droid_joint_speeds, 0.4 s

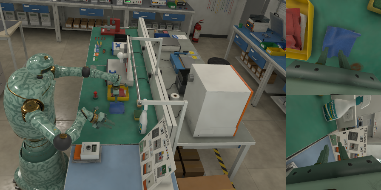R joints 99 53 -98 130 48 -90 27, 576 -200 969, 87 0 -50, 50 -2 87, 30. L joints 84 30 -66 71 111 -117 76, 619 215 873, 3 -5 -100, -1 -100 5, 33. Torso joints 247. Base. Camera 533 -1404 2107, 15 80 -58, 99 -12 9

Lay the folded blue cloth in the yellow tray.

[0.00, 0.00, 0.00, 0.00, 0.00, 0.00, 0.00, 0.73, -0.03, 0.01, 0.01, -0.03, -0.04, 0.03, -0.06, 0.63, 0.000, 0.000, 0.000, 0.000]
